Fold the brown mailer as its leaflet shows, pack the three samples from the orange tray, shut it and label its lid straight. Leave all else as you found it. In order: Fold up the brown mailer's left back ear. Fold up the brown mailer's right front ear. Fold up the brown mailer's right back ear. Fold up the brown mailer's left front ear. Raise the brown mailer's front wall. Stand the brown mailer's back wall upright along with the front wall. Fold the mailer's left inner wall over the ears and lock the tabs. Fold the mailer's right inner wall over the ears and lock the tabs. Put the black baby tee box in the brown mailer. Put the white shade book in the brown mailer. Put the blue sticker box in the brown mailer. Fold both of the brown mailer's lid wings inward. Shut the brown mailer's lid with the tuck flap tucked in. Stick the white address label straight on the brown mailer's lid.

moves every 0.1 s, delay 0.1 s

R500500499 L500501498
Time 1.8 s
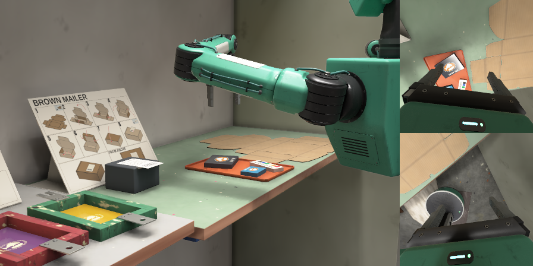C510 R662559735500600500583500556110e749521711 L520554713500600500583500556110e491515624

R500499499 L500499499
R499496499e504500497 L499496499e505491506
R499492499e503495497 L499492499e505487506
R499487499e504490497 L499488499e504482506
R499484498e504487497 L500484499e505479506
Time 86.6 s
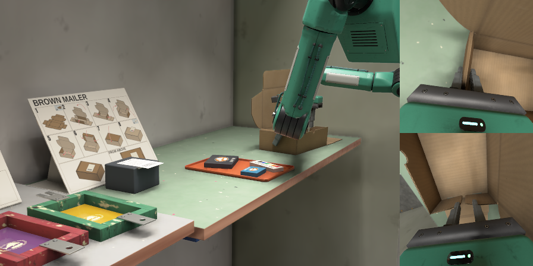C510 R608584782498600502422497563030e698536745 L572595739462586533564499577018e567558629

hold
L498508497499500499500
hold
hold
hold
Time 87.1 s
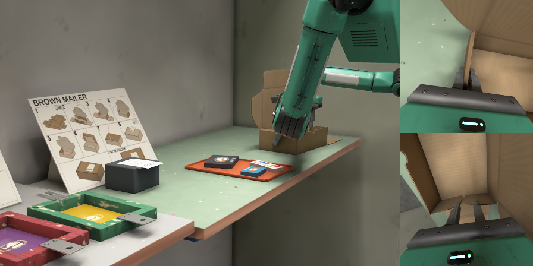C510 R608584782498600502423497563030e697536745 L571596739461586532564500577013e567558629

hold
hold
L499508499
hold
hold
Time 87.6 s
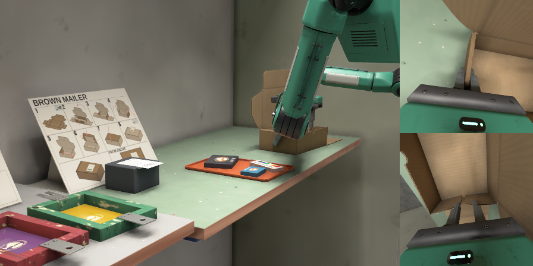C510 R608584782498600502423497563030e697536745 L571596738461586532564500577010e567558629

hold
hold
hold
hold
hold
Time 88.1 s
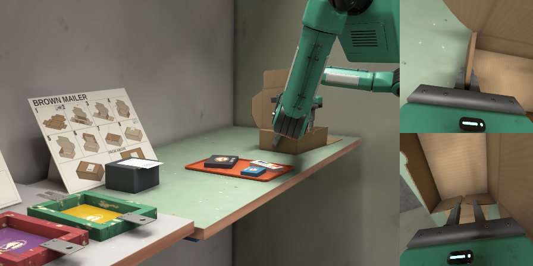C510 R608584782498600502423497563030e697536745 L571596738461586532564500577008e567558629

hold
hold
L500510500500500498508
L500512500
L500516500500500499508
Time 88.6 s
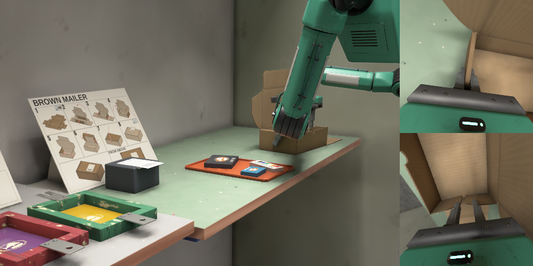C510 R608584782498600502423497563030e697536745 L571596738461586532564500577009e567558629

L500520500500500499510
L500521500499500499504
L498513501
L497512500500499500500
L497512500
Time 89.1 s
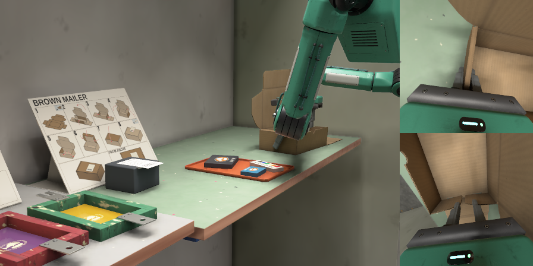C510 R608584782498600502423497563030e697536745 L572598738463587532565499576015e568558628

L497513500
L497514500500499501497
L497514500500499501509
L497515501
hold
hold
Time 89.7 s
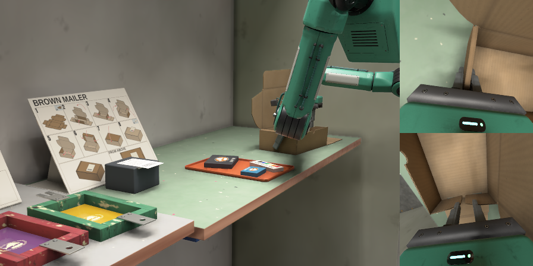C510 R608584782498600502423497563030e697536746 L572599738464588532564499577014e568558628

hold
hold
L496516500
L496518500
L496519500
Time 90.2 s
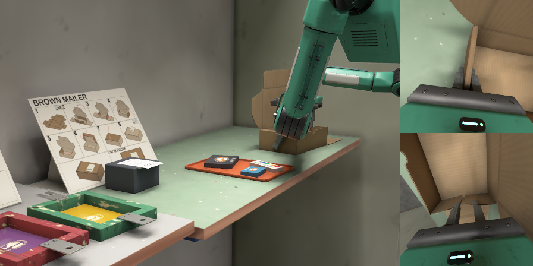C510 R608584782498600502423497563030e697536746 L572599738464588532564499577014e568558628

L496520500
L496520500
L496520500
hold
L496520500
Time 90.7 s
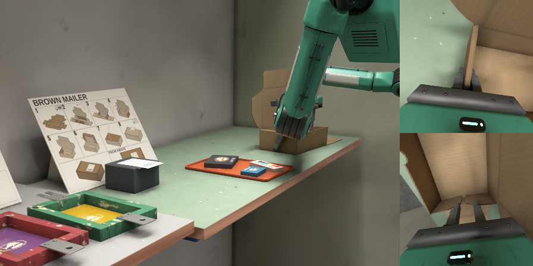C510 R608584782498600503423497563030e697536746 L572599738464588532564499577014e568558629

hold
hold
hold
hold
L496513500
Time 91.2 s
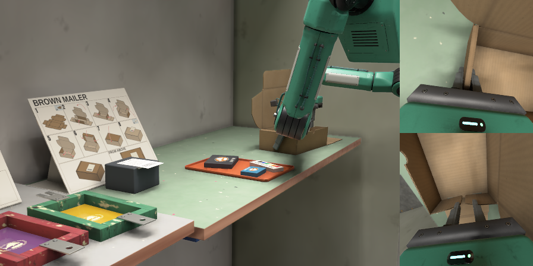C510 R608584782498600503423497563030e697536746 L572599738464588531564499577014e568558629

L496507500
L496503501
L496500501502500503486
L496500501
L497500501e499495512
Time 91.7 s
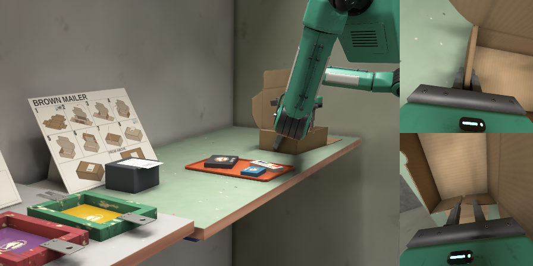C510 R608584782498600502422497563030e697536746 L572598738464588531564500577014e568558628

hold
hold
hold
hold
L499501501501500500500
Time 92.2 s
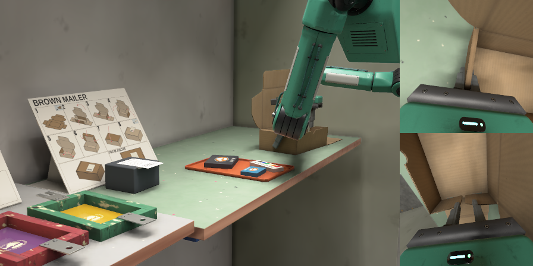C510 R608584782498600502422497563030e697536746 L571598738462587531564500577009e567558628

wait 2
L499506501
L499510501
L499513501
L499516501
L499518501
L499519500
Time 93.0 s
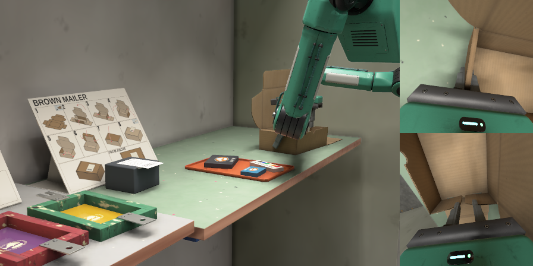C510 R608584782498600502423497563030e697536745 L571598738462587531564500577008e567557629

hold
hold
L499520501501500500508
L499521501
L499522501
L499522500
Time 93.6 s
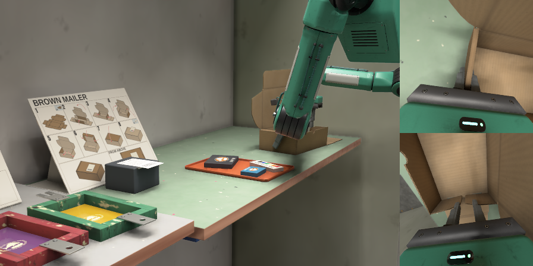C510 R608584782498600503423497563030e697536745 L571598738462587531564500577009e568558629

L499523500
hold
L499524500
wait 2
L499524500501500500510
L499524500501500500504
hold
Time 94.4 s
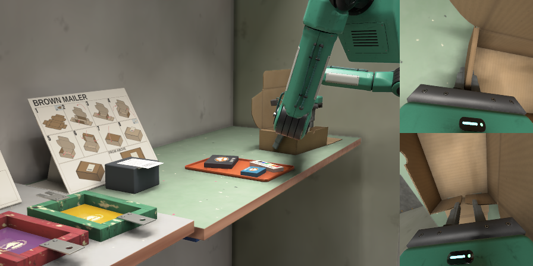C510 R608584782498600503423497563030e697536746 L571599738462587531564500577015e568558629

hold
L497520500
hold
hold
hold
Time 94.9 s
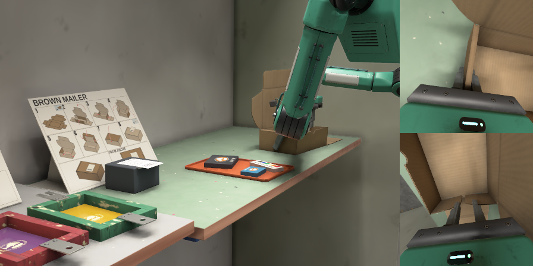C510 R608584782498600502423497563030e697536746 L572599738465588532565498576014e568558628

hold
L497520500501499504497
L496521500501499504509
L496522500
L496523499
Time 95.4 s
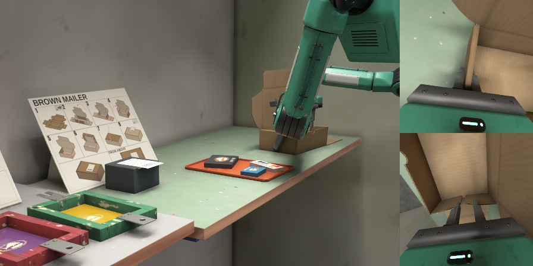C510 R608584782498600502423497563030e697536746 L572599738465588531565498576013e568558629

L496524499
L496525499
hold
L496526499
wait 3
R503517496499499499500 L495518499502499505500
R503518496501499502500 L495511500502499506500
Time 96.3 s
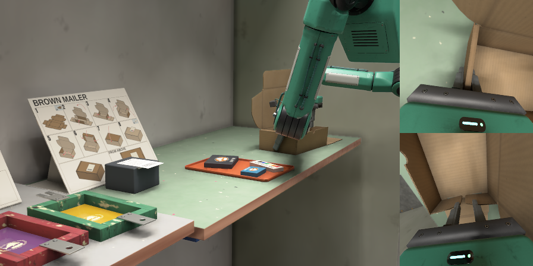C510 R608584782498600503423497563030e697536746 L572600738466589531565498576013e568558629

R504519496501500503500 L496504500502499505500
R504519496501500502500 L497499500502498504493
R504519496500500500500 L498499500502498503493
L499499501502500503495
hold
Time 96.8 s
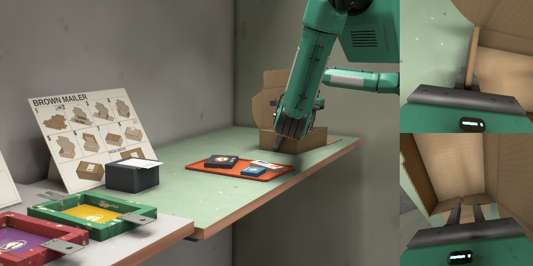C510 R608585782491599508423488563028e702537744 L571599738464588530564500577009e568558628

L499499501503500502500
R504519495
L499501501
L498505501503500503500
L498509501e500497510
L497513501503500505500e500497509
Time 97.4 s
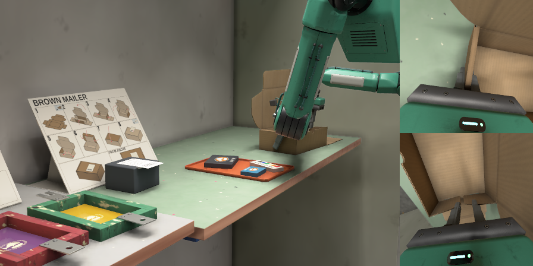C510 R608585782490599508423487563028e702537744 L571599738464588530564500577009e568558628

L496517501
L496518501
hold
hold
L496521501504500506509
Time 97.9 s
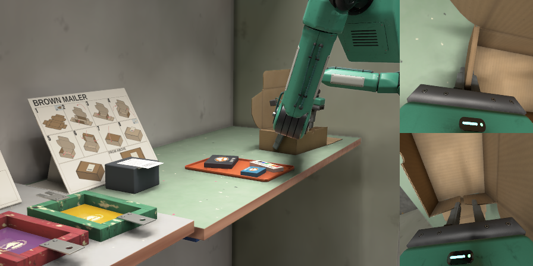C510 R608585782490599509423487563028e702537744 L571599738464588530564500577009e567557629

L496522501
L496523500
L496524500
hold
L496525500
L496525500503500505500
L496526500
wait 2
R504517496 L497526500501500505500
